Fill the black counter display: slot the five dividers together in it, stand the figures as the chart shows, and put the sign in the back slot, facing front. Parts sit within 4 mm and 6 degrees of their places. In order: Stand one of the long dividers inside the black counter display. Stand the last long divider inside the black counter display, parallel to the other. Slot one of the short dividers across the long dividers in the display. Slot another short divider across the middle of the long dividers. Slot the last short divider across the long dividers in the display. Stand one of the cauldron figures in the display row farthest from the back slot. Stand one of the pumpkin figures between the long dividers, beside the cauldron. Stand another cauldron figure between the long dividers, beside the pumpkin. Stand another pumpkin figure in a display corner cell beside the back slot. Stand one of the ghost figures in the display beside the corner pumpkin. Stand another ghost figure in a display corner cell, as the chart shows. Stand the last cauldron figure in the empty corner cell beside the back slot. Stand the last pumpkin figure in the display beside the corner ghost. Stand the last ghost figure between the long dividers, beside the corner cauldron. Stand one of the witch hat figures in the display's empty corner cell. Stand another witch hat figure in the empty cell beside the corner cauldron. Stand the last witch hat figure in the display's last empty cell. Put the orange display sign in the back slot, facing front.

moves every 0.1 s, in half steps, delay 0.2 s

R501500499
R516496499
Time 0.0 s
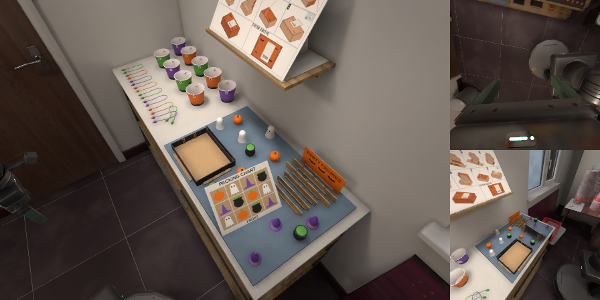C551 R359656329500600500574500433110e400579248

R537488500
R565480500
R592474499
R606472499
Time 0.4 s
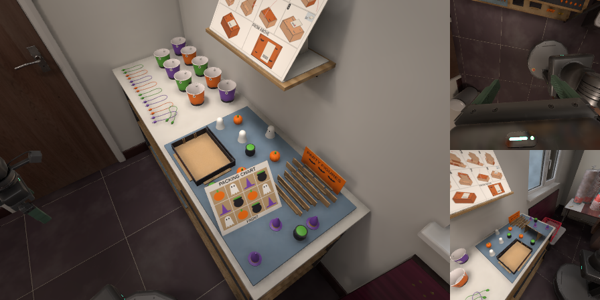C551 R364654329500600500574500433110e401579246

R609470499
R609470499
R609470499
R609470499
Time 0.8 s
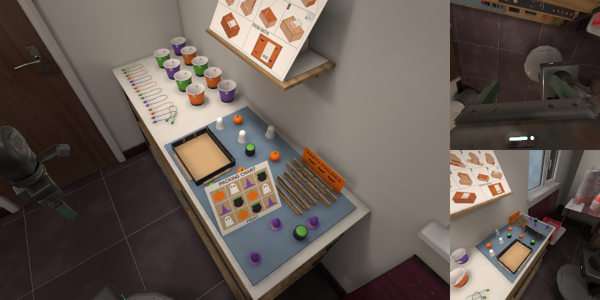C551 R386648329499600500574501433110e401580239

R609468499
R610470501
R610470501
R610470501
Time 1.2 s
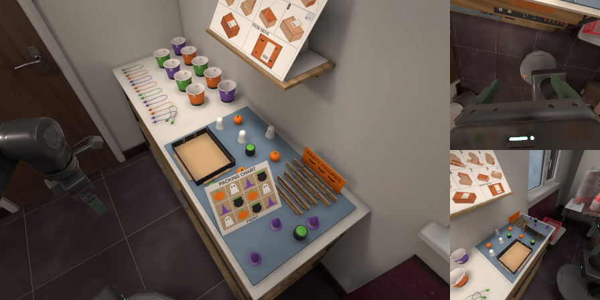C551 R410641328499600500574501433110e396580237

R609470499
R607470501
R605470501
R593474501
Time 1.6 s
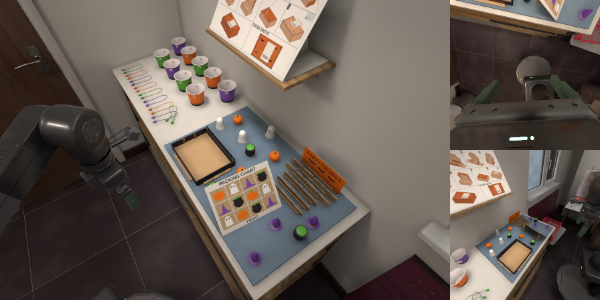C551 R433635328499600500574501433110e392580244

R579480501
R558484502
R537490500
R518494499
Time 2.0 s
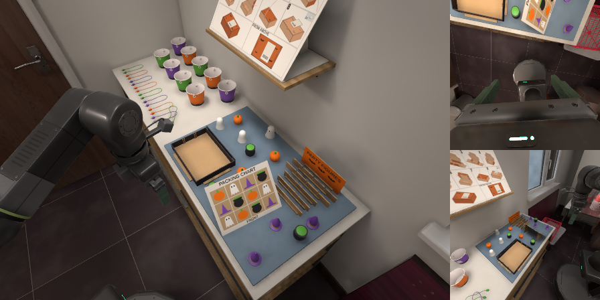C551 R451630328499600500574500433110e395579255

hold
hold
hold
B503502498
B509507494
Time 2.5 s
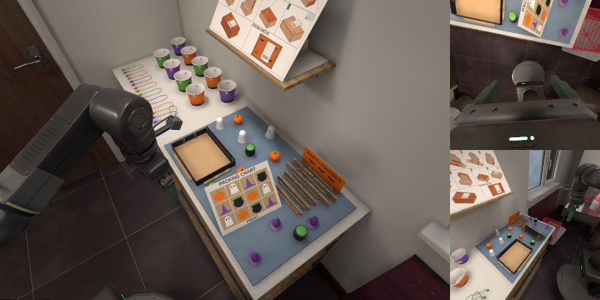C551 R455629328500600500574500433110e396579257

B519514489
B528521483
B537527478
B544531474
